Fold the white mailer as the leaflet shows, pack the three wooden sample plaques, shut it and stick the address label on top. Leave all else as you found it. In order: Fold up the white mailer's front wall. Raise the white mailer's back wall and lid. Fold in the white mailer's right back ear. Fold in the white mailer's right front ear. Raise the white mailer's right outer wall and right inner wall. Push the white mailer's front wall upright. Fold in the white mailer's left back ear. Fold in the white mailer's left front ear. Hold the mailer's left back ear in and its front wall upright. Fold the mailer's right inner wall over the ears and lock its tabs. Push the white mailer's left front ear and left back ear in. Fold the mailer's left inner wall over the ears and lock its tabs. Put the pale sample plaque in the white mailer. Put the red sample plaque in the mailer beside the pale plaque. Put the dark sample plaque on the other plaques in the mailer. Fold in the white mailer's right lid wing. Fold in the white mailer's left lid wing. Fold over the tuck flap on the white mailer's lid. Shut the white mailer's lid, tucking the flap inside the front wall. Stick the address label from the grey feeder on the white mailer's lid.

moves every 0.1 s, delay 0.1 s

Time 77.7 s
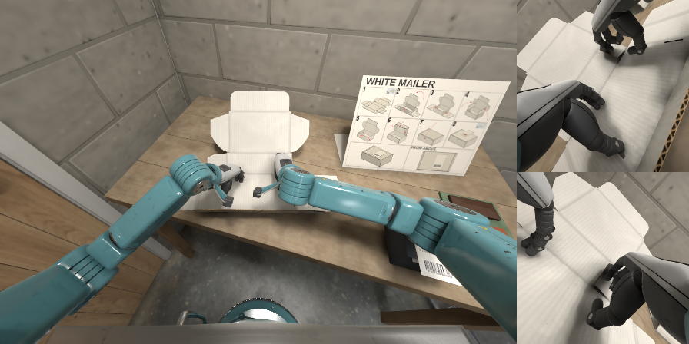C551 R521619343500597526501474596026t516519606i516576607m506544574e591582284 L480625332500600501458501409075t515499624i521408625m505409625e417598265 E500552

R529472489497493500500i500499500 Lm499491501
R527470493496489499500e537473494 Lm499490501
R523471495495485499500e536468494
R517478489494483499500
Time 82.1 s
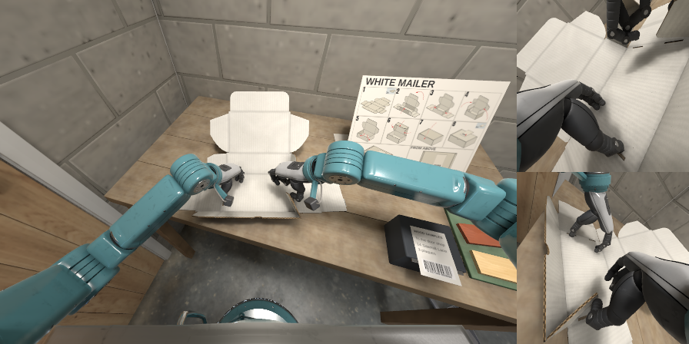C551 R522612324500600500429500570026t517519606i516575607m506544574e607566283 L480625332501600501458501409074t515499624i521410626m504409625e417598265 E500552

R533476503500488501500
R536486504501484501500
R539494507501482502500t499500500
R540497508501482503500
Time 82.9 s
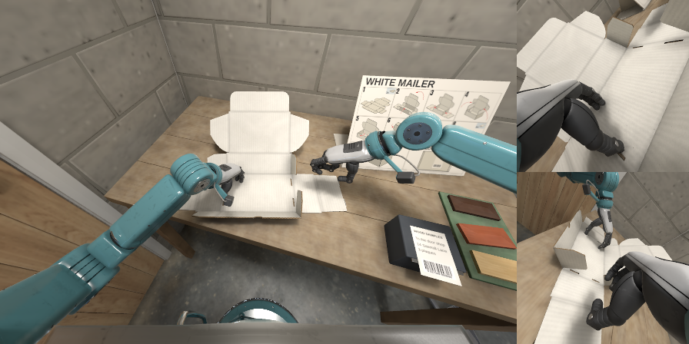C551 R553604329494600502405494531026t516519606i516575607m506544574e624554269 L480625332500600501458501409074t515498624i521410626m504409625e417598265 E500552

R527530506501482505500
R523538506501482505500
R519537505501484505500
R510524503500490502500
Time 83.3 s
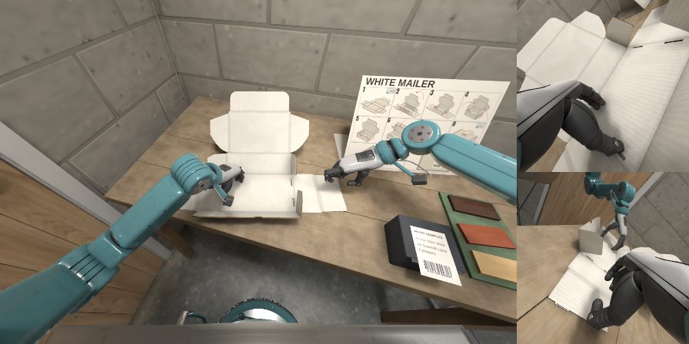C551 R564618331484599500401484504026t516519606i516575607m506544574e621561270 L480625332500600501458501409074t515498624i521410626m504409625e417598265 E500552

hold
hold
R500500501
R500500501500500500500
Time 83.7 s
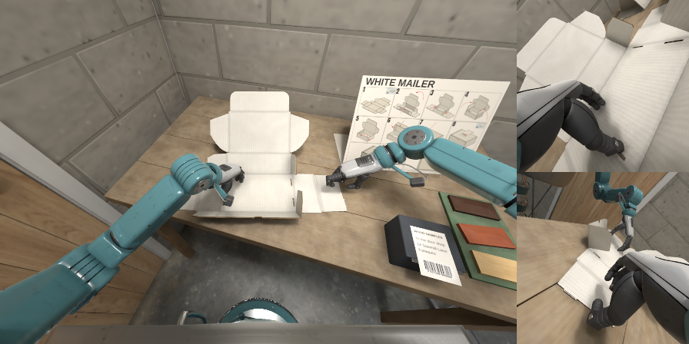C551 R565620332485599500401485500026t516519606i516575607m506544574e620562271 L480625332500600501458501409074t515498624i521410626m504409625e417598265 E500552

hold
R500505501
R500516502500500501500e497504502
R500524502500500502500
R500522501
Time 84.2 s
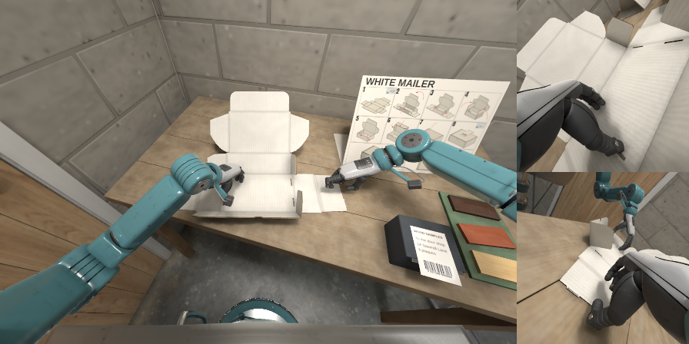C551 R565624332483599500401483500026t516519606i516575607m506544574e620563271 L480625332500600501458501409074t515498624i521410625m504409625e417598265 E500552

R498515500
R494508501
R493504501
hold
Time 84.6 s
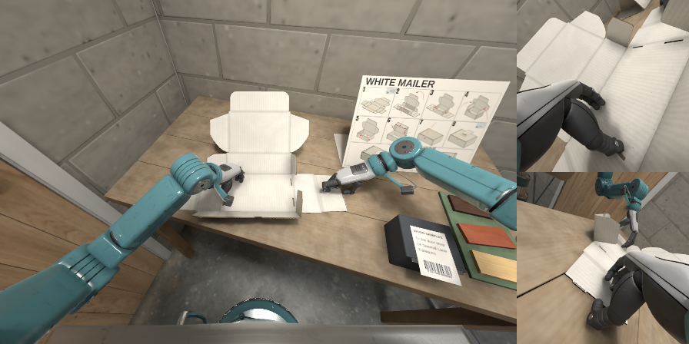C551 R564629332483598500402483500026t516519606i516575607m506544574e618566272 L480625332500600501458501409074t515498624i521410625m504409625e417598265 E500552

R497503500t501500500
hold
hold
R497502500500500501500
R497501500500500503500
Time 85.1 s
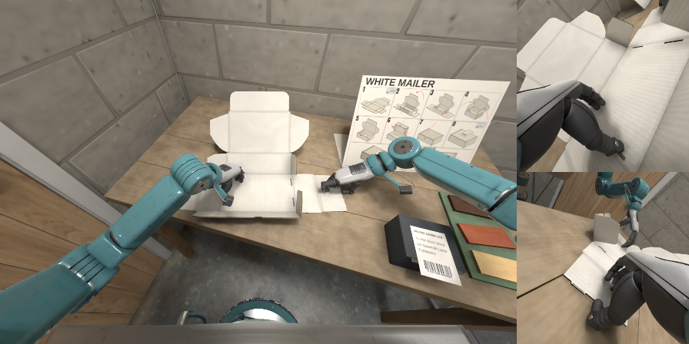C551 R563629332483599500401483500027t516518607i516575607m506544574e618566272 L480625332500600501458501409074t515498624i521410625m504409625e417598265 E500552

R498500500499500504500
R498498500499500505500
R498496500500500505500t501502500
R498494500500500505500
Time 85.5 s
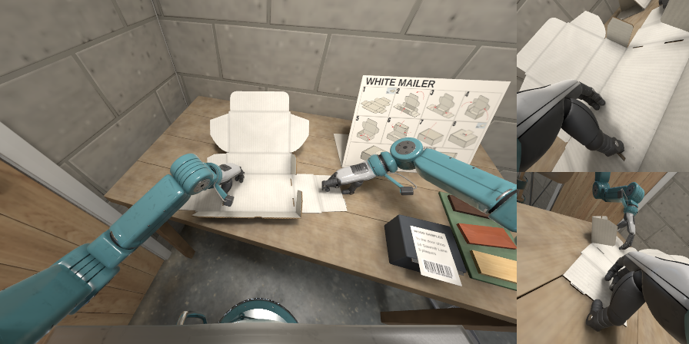C551 R563628332478598500402478501027t516517607i516575607m506544574e618567271 L480625332500600501458501409074t514499624i521410625m504409625e417598265 E500552

R497491501500500504500
R496488500499499503500
R494484500t500503499
R491482501500500500500
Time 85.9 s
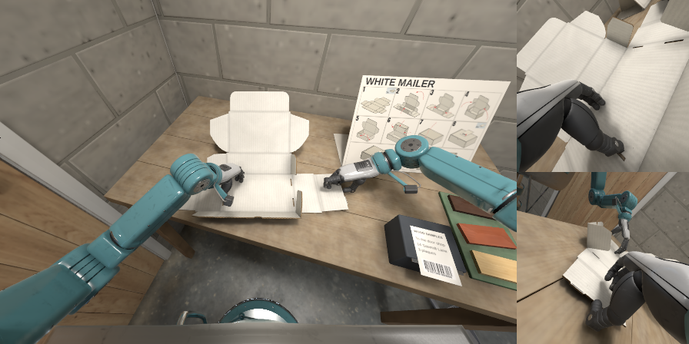C551 R563624332473596500404473500027t516517607i516575607m506544574e618566271 L480625332500600501458501409074t514499624i521410625m504409625e417598265 E500552

R488479501500500498500t500504498
R486476501500500496500
R482474501499500493500e502484507
R478472501499500490500e499482512
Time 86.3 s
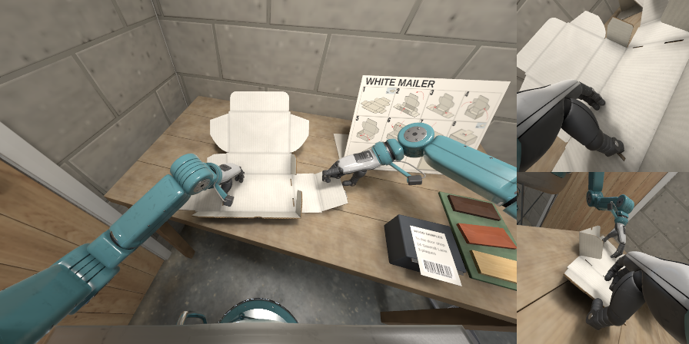C551 R559614332478598500402478501025t517519606i516575607m506544574e620563271 L480625332500600501458501409074t514499624i521410625m504409625e417598265 E500552

R473471501500500487500t500501500e494481518
R469470501500500485500t500498501
R465473501499500483500
R463478502499500482500
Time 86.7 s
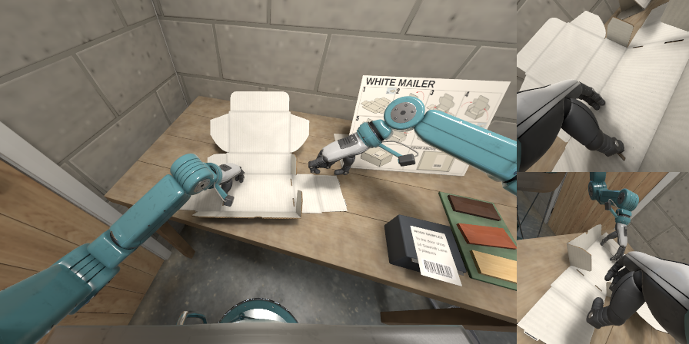C551 R548602332497600500400497501025t516520606i516575607m506544574e618555278 L480625332500600501458501409074t515499624i521410625m504409625e417598265 E500552

R461484502500500481500
R460489501500500482500
R459493501500500484500
R459498502500500487500
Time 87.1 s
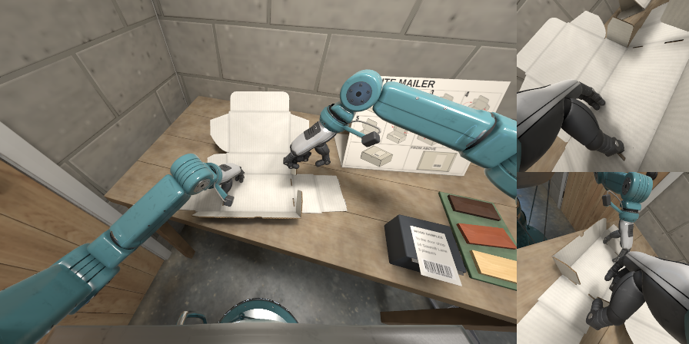C551 R533596332524597500403524500026t516519606i516575607m506544574e604549292 L480625332500600501458501409074t515499624i521410625m504409625e417598265 E500552

R459506502e462496520
R461515501500500501500e471504512
R466523501500500507500
R473528501500500510500
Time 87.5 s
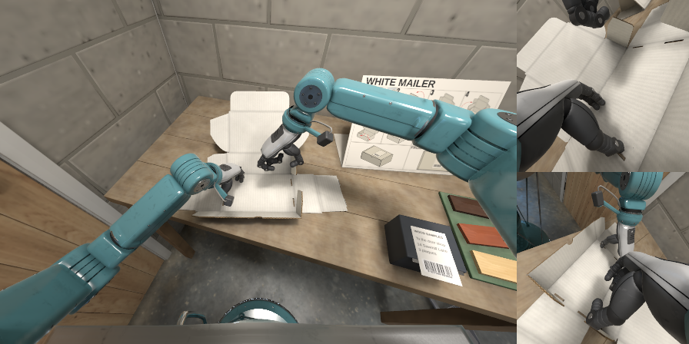C551 R515600332529596500404529501026t516519606i516575607m506544574e586549301 L480625332500600501458501409074t515499624i521410625m504409625e417598265 E500552

R486529501500500514500
R498525501500500515500
R503516501500500511500
hold
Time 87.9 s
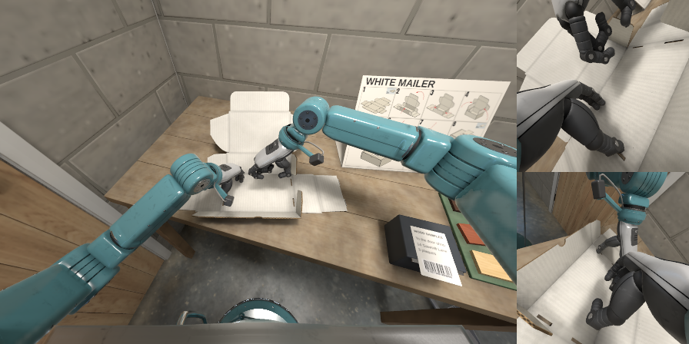C551 R511610332513599499401513501026t516519606i516575607m506544574e588557298 L480625332500600501458501409074t515499624i521410625m504409625e417598265 E500552

hold
hold
hold
R521490501500500502500 L498495498
R542479501500500505500 L499479500498499501500t501494500i500503500m500501500
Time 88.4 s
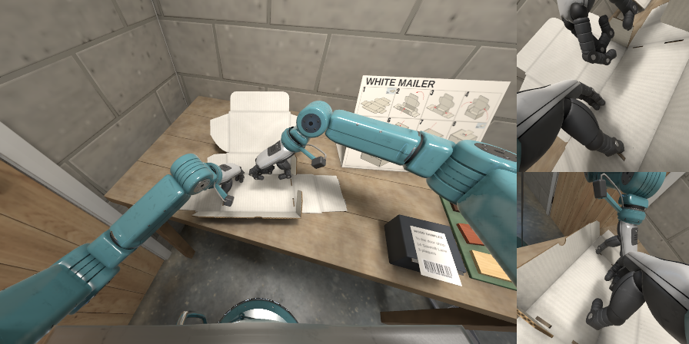C551 R511610332510599500401510500026t516519606i516575607m506544574e590559297 L480625332500600501458501409074t515499624i521410625m504409625e417598265 E500552

R553476499500499508500 L503473507499497500500t500488500i500508500m500505500
R553480496500498510500 L506480511498495500500t501480499i500513500m500507499
R554488496500498511500e541497468 L506489515497494501500t500501500i500501500m500502500
R555495494499497513500e537499465 L507494517496493502500t500500499i500502500m500503500
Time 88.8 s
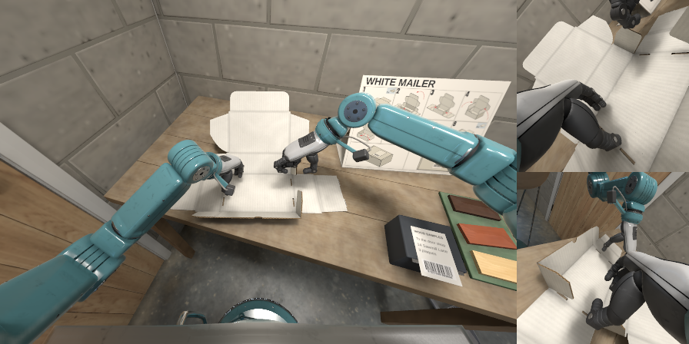C551 R530601331500600500400500499026t516519606i516575607m506544574e607557287 L481617334500600498462498408055t515486625i521418626m504413625e420596270 E500552

R556501492498495516500e531503464 L507496517496493502500t499507500i500497500m500502501
R556507491499494517500 L507495517496493501500t499500500i500502500
R549516491499494516500 L507496517496493501500t500498500
R541525492498494515500 L507496517497493501500t501490499i500506499m500502499e513488517
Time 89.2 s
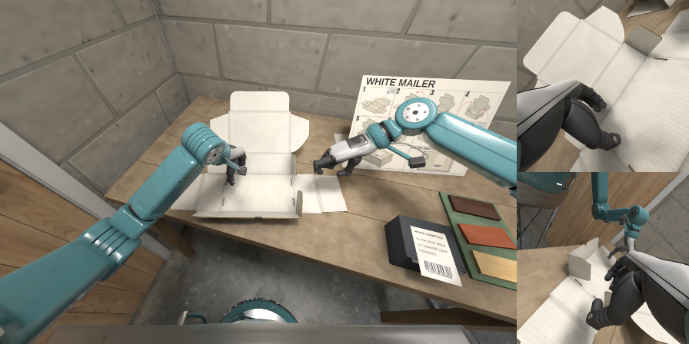C551 R555602328475597498404475492026t516519606i516575607m506544574e622559270 L484614342498600491473491404056t515488624i521418626m504416626e429592279 E500552

R531534493498495514500 L507497517497493501500t500497500i500503500m500505500e508484518
R522538495499496512500 L505499518497494501500t500492499i500506499m500505499e505482518
R511526497499497507500 L503503518t501482497i500512498m500508499e505487513
R504511499 L501508517500498500500t500503500i500499500m500502500
